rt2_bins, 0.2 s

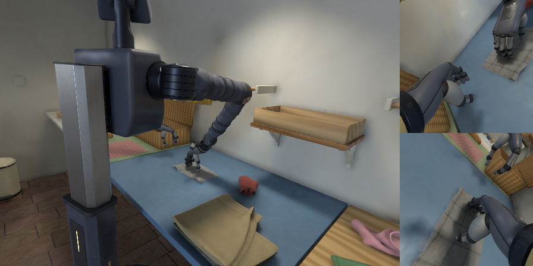R 472 -30 28, 0 1 -100, 26 96 1, 71, tips 15 4 124, 21 90 125, 4 90 125, -13 91 122, -28 92 108. L 531 186 108, 11 -10 -99, -75 65 -15, 36, tips 15 -21 125, 21 -73 125, 4 -72 125, -13 -73 122, -27 -75 109. Base. Camera -486 -649 556, 82 50 -27, 53 -84 5

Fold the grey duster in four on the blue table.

0 127 126 125 128 128 128 67 128 128 128 128 128 128 128 128 128 128 128 128 128 128 128 128 128 128 128 128 128 159 128 128 128 128 128 128 128 128 128 128 128 128 128 128 128 128 128 128
